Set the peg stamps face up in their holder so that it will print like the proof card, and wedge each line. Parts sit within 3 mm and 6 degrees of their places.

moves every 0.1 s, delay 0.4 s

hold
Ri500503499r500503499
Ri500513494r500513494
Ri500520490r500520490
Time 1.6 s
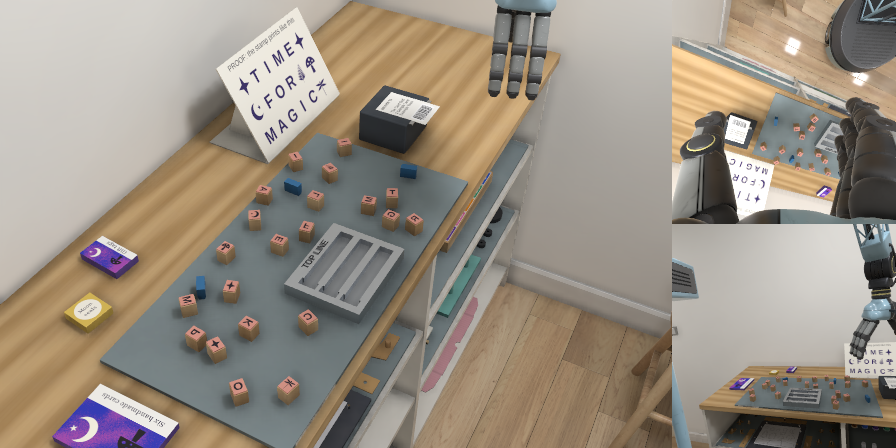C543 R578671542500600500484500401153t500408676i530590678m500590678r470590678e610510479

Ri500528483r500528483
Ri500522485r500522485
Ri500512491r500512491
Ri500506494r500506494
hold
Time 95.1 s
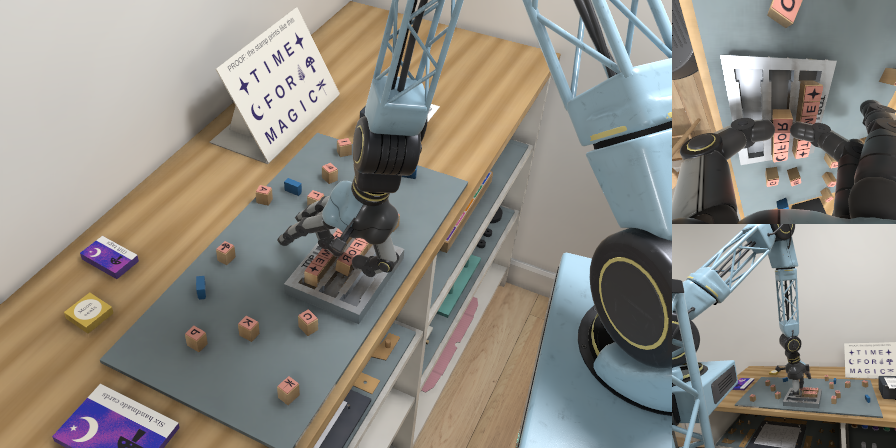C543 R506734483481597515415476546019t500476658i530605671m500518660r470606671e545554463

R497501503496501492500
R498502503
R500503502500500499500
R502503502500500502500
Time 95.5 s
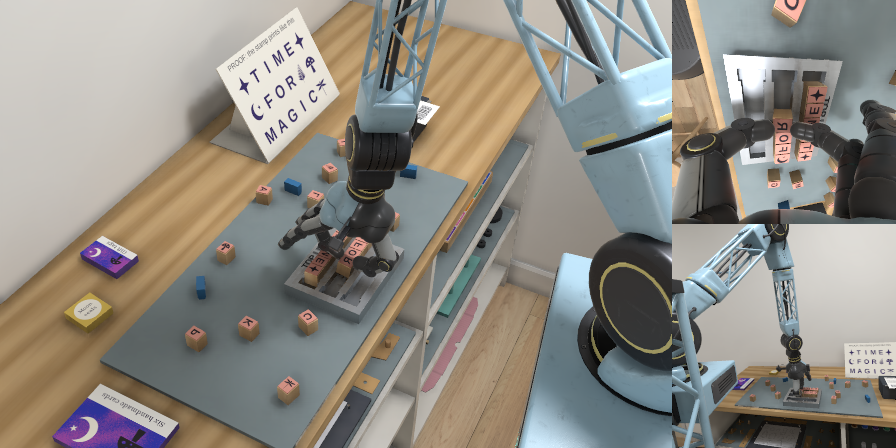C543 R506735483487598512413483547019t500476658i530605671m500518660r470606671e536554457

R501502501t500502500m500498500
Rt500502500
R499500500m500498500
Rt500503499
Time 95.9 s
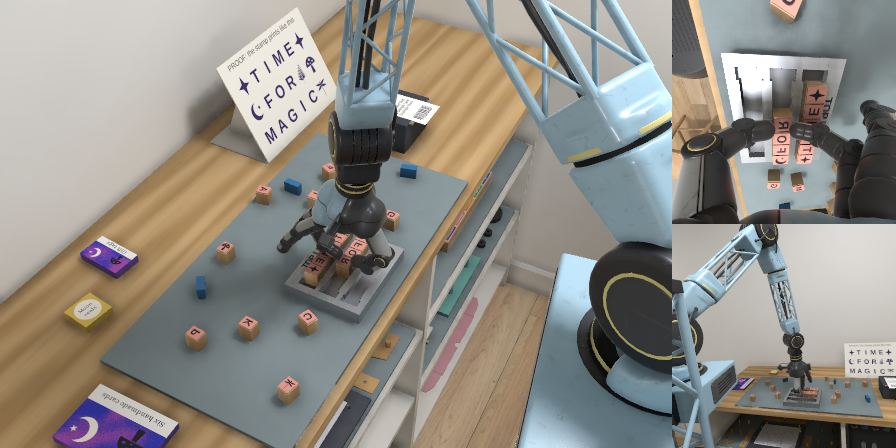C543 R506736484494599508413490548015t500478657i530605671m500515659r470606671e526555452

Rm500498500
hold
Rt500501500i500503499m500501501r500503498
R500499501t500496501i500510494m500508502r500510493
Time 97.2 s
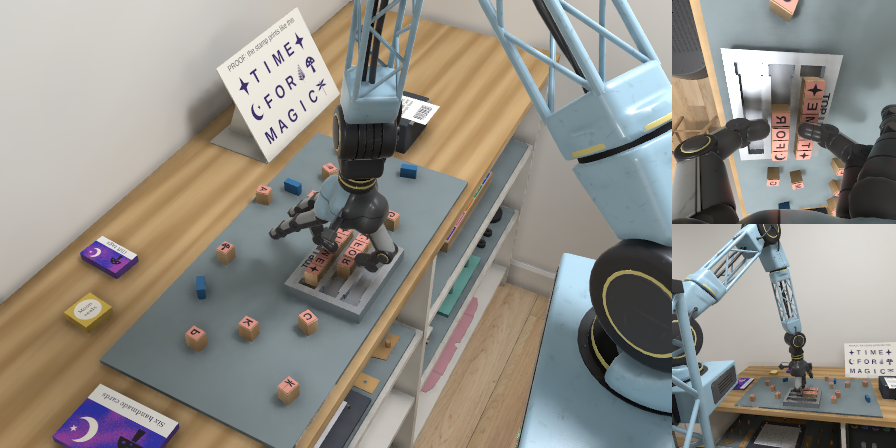C543 R506734486492599507413489548035t500470658i530624657m500528660r470624658e529554453

R494500560499511499500
R493500559499511499500
R493500560499511499500
R494501560499511499500
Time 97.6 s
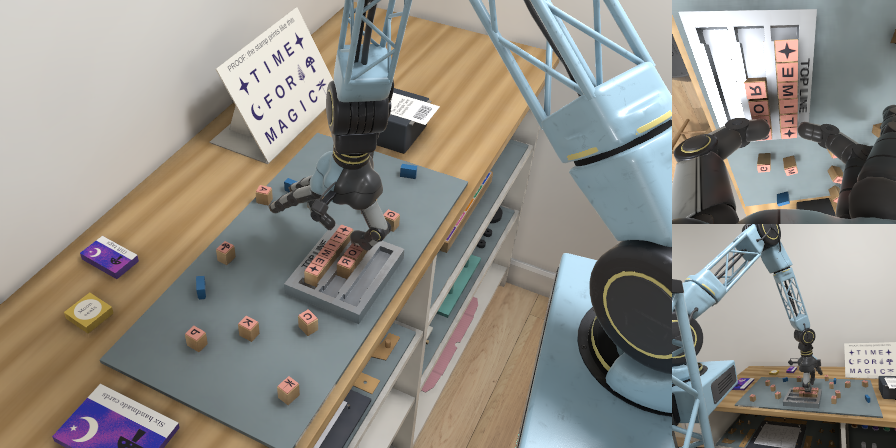C543 R504732500494600507418491557035t500470658i530624657m500528660r470625657e526557454

R494502559499511499500
R495505555500510499500
R495507549500509500500
R496507537500507500500
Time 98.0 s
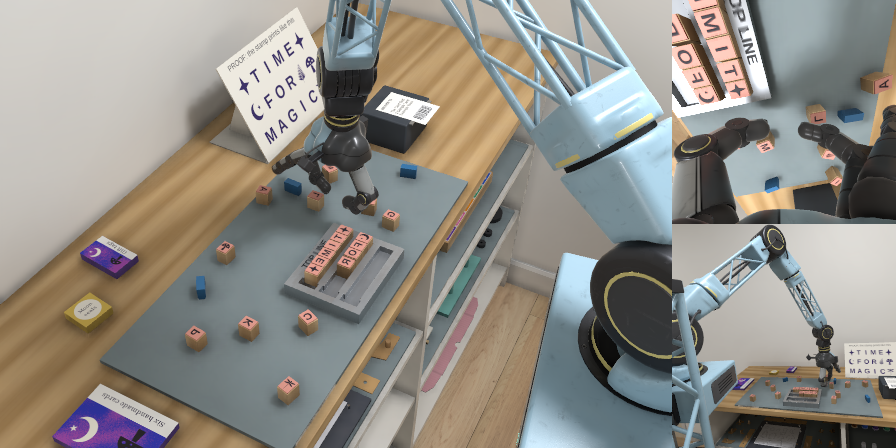C543 R502732525496600505428494569035t500470658i530624657m500528660r470625657e521567459

R497504524500505500500
R499502512
hold
hold
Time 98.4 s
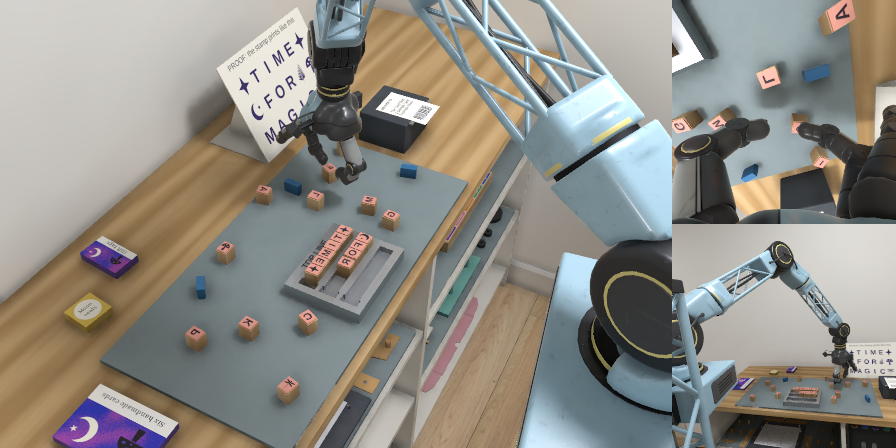C543 R499734547499600503439497579035t500470658i530624657m500528660r470625657e518581467

R500500500
hold
R500502500t500505500m500497500
R500507499501500500500t500507500m500495500
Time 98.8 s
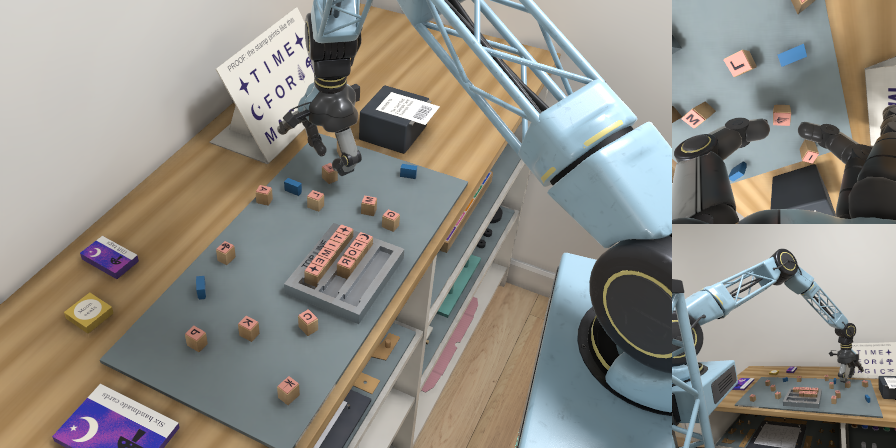C543 R498735554499600503442497581035t500470658i530624657m500528660r470625657e518586470

R500512498m500495500
R500512498501500500500m500495500
R500509500m500495500
R500504500t500502499m500495500
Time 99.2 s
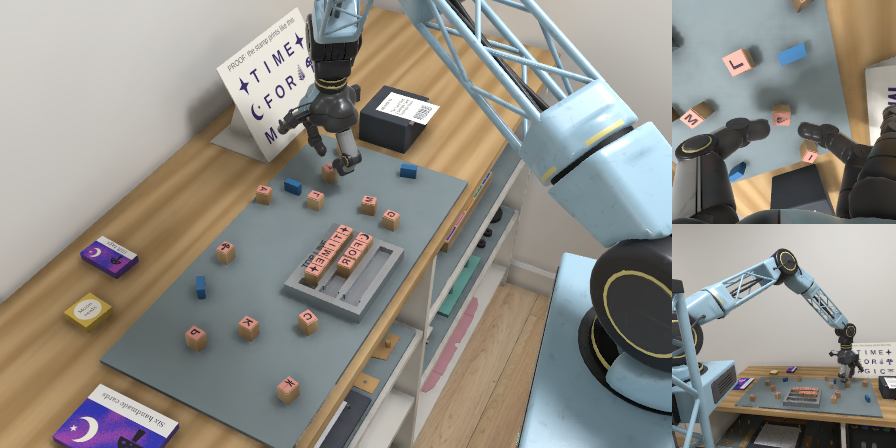C543 R498735554499600503442497581032t500472658i530624657m500527660r470625657e518586470

Rt500503499m500495500
Rt500499499m500499499
Rt500500499i500496504m500496498r500497503
Ri500493506r500494505
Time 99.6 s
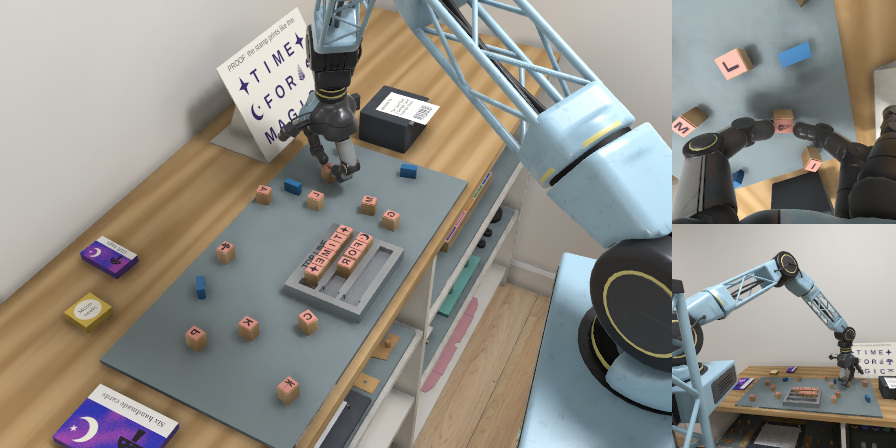C543 R498740553499600504442496581021t500477659i530624657m500521660r470625657e517588471

Rt500502499i500493506r500492507
Ri500492506r500493506
Rt500503499i500492506r500493505
R500497499i500492506r500496503
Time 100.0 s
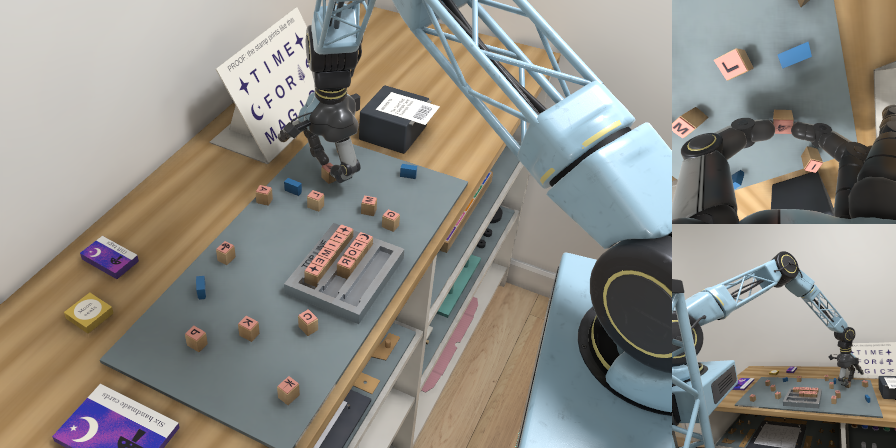C543 R498740553499600504442496581019t500476658i530623658m500519660r470623658e517589471

R500492497500499500500i500493505
R501484489501498500500m500496499r500497502
R501478478501496501500i500498501e500471483
R502475463502494501500e502460477
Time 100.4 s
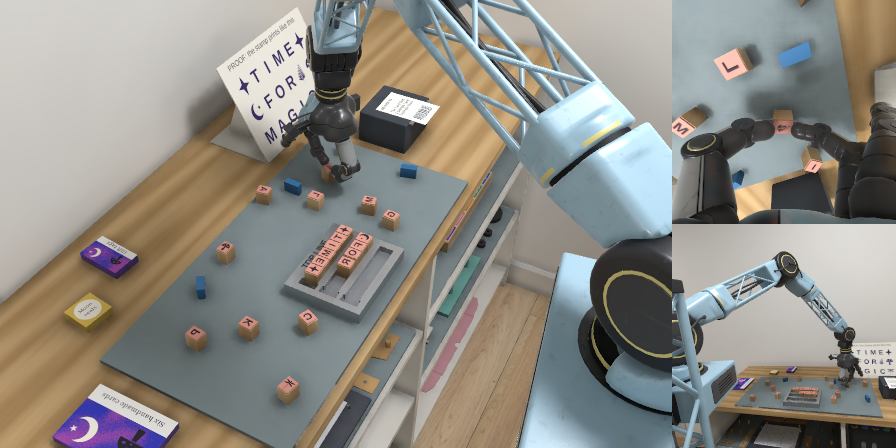C543 R498740553499600504442496581019t500477658i530613666m500519660r470614666e517589471

R502476452502492501500i500499501m500496498r500497502e505455473
R503481444502491501500i500498501
R503488441502490501500
R503495440502489501500i500500499
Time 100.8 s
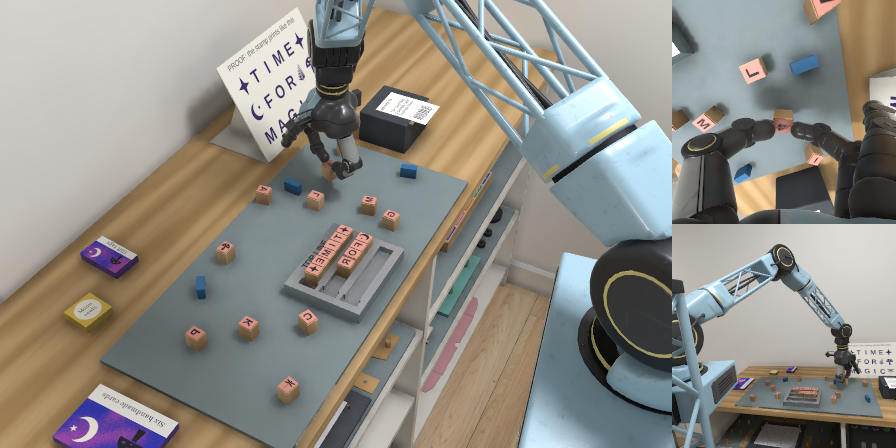C543 R499733547497600506439494579019t500477658i530608670m500519660r470611668e518582467

R503498440502489501500i500499500
R504500439502490502500
R504500439502490502500
R504500440502490502500
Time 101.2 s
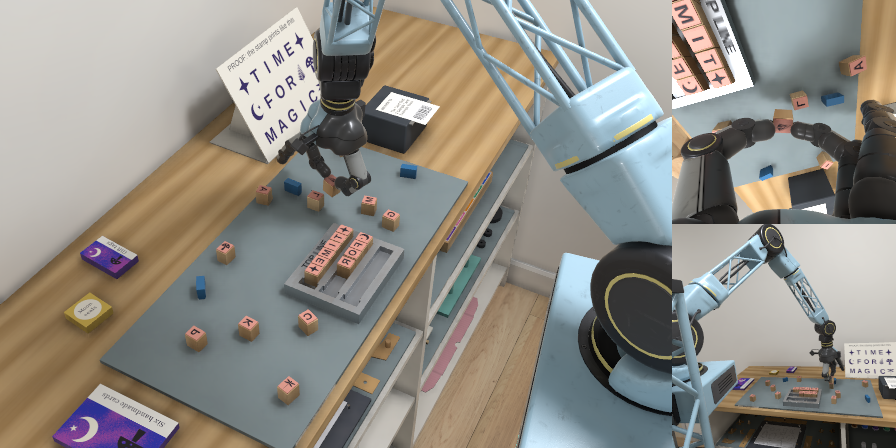C543 R500727525495599509429490570019t500477658i530606671m500518660r470609669e521564457

R503500442502490502500
R503500447501491502500
R503500456501493502500
R502502469500495501500
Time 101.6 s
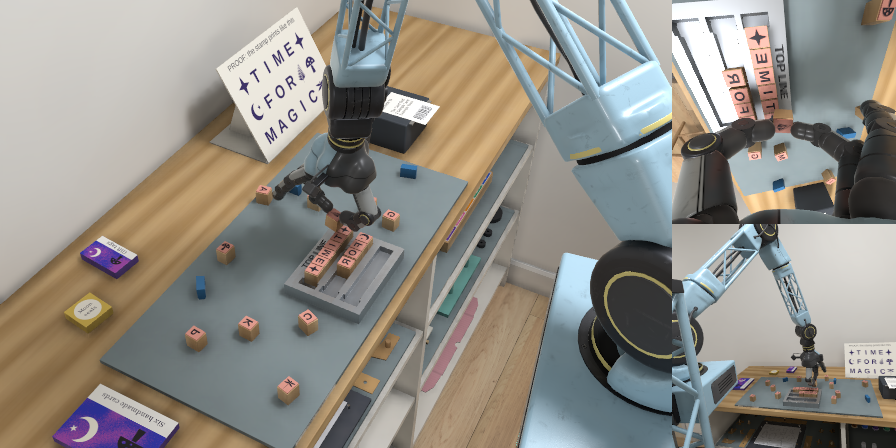C543 R502726501490599512420485558019t500477658i530605671m500518660r470609669e528553451

R501506481500497501500
R500511492
R500513498
R500511501499500500500
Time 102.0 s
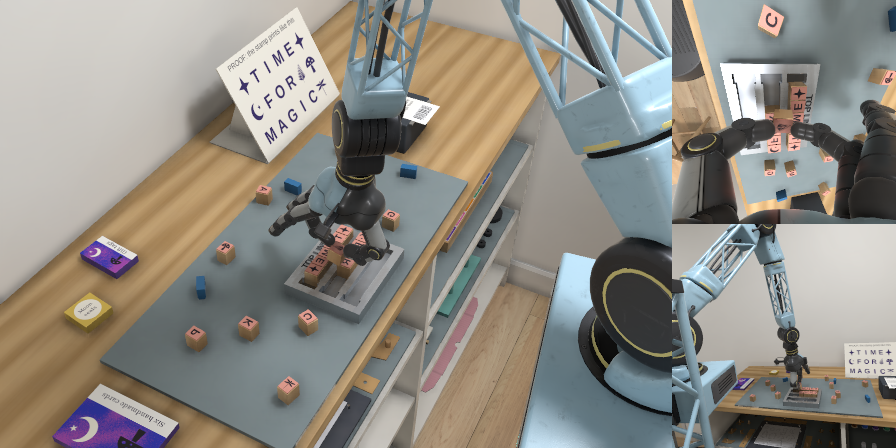C543 R503726481486598514415481548019t500477658i530605671m500518660r470609669e534547449

R500506501
R500503500
hold
hold
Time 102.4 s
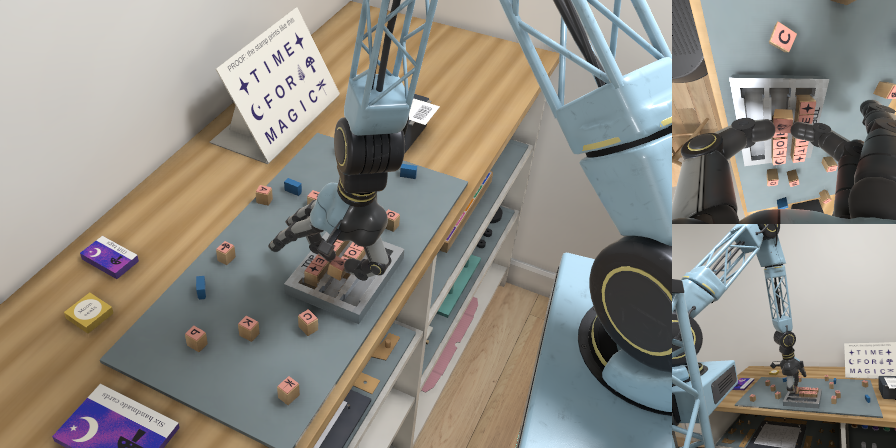C543 R503731477486598514414481547019t500477658i530605671m500518660r470609669e534550452

hold
R500502501499500499500
R501505501498500497500
R501505501
R501503500
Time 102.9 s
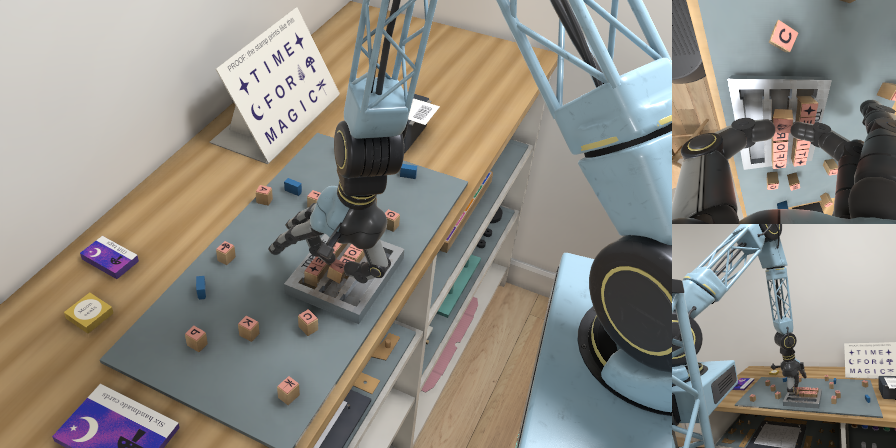C543 R503732477485598513414481547019t500477658i530605671m500518660r470609669e534551453

R502500499
R503500499500500499500
R501502500498500496500
R499503501497500493500
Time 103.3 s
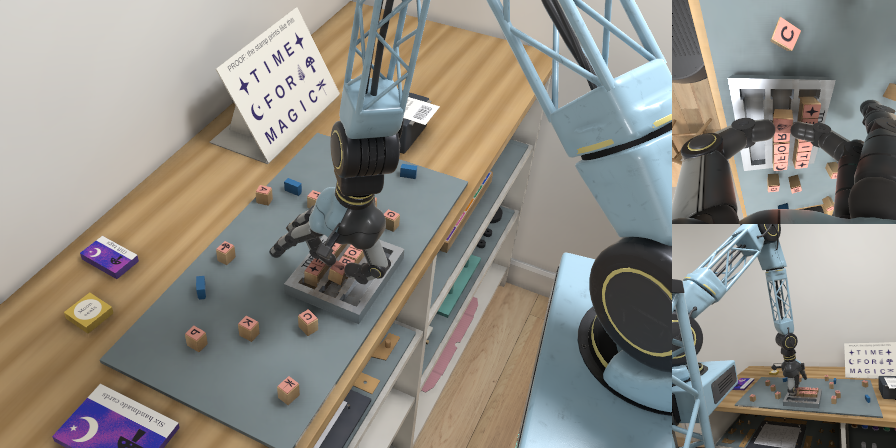C543 R503734478488599511413484547018t500477658i530605671m500518660r470609669e531552453

R496503502495500491500
R496502503495500490500
R498502504497500493500
R500503504
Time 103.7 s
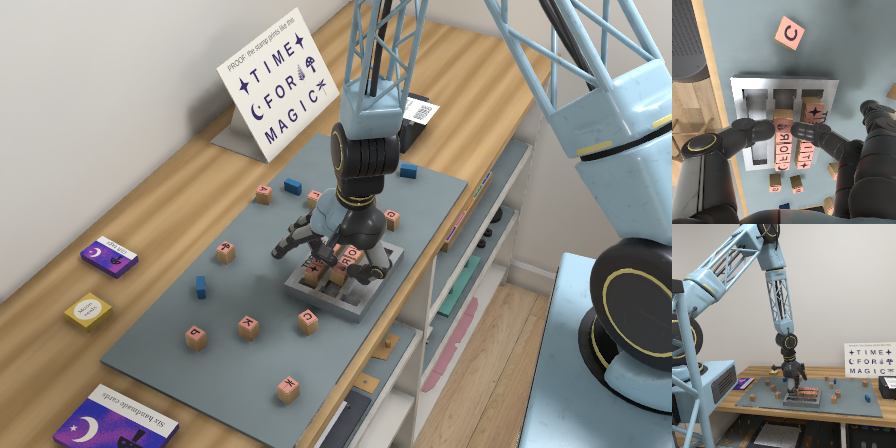C543 R504734478490599510413486547019t500477658i530605671m500519660r470609669e529553451

R502503503500500501500
R502502503
R501501502499500502500
hold
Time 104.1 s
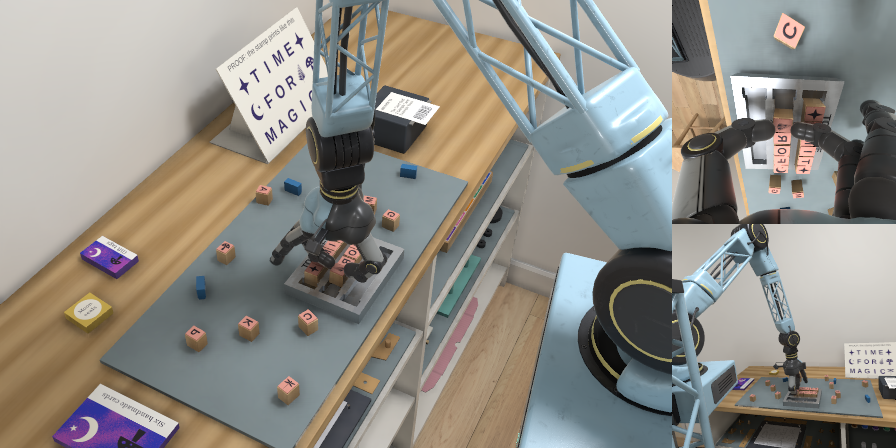C543 R503735479501600504412499548019t500477658i530605671m500518660r470609669e515556442

hold
hold
R500500500t500501500m500497499
R500499500t500501500m500499500
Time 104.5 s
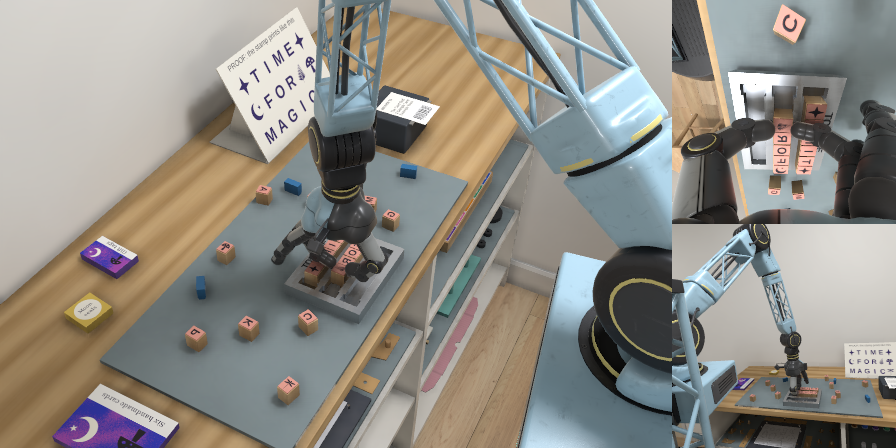C543 R503736480500600504412498548019t500477658i530605671m500518660r470609669e517556445

R500498500t500499500m500501500
R500496500500501500500
R497493500500503500500t500498500m500502500
R493491502500507500500t500496500i500509495m500505500r500507495
